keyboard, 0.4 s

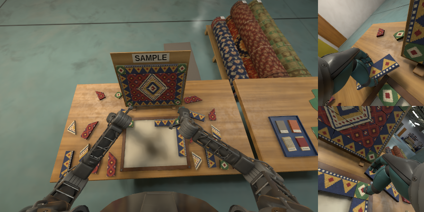R 144 707 199, 0 100 5, 16 -5 99, 55, tips 15 11 125, 24 81 125, 7 82 125, -10 40 66. L -273 707 173, 1 100 -1, 94 -2 -34, 45, tips 15 -17 124, 24 -76 125, 7 -76 125, -10 -42 56. Base. Head 0 69. Camera 1568, 0 93 36, 100 0 0

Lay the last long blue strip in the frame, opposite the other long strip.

R> d45 w15 k1 e5 L> d20 s2 k1 e15 l1 x15
